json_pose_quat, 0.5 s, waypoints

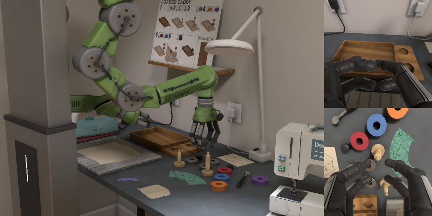R 387 -307 116, 1 0 -100, -99 15 -1, 25, tips 19 -20 146, 18 20 146, -18 20 146, -18 -20 146. L 428 39 129, 89 -8 -44, -9 -100 0, 0, tips 0 0 147, 18 -11 108, -18 -11 108, -18 11 108. Base. Camera -906 -1354 665, 69 68 -24, 70 -71 0
{"right": {"position": [0.387, -0.307, 0.116], "rotation": [0.003, -0.654, 0.757, -0.001], "gripper": 0.025, "thumb": [0.019, -0.020, 0.146], "index": [0.018, 0.020, 0.146], "middle": [-0.018, 0.020, 0.146], "ring": [-0.018, -0.020, 0.146]}, "left": {"position": [0.428, 0.039, 0.129], "rotation": [0.022, 0.848, -0.037, 0.529], "gripper": 0.000, "thumb": [0.000, 0.000, 0.147], "index": [0.018, -0.011, 0.108], "middle": [-0.018, -0.011, 0.108], "ring": [-0.018, 0.011, 0.108]}, "base": [0.000, 0.000, 0.000]}

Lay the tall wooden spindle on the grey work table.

{"right": {"position": [0.387, -0.307, 0.189], "rotation": [0.001, -0.654, 0.756, 0.001], "middle": [-0.018, 0.021, 0.147]}, "left": {"thumb": [0.000, 0.001, 0.147], "middle": [-0.018, -0.012, 0.108], "ring": [-0.018, 0.012, 0.108]}}
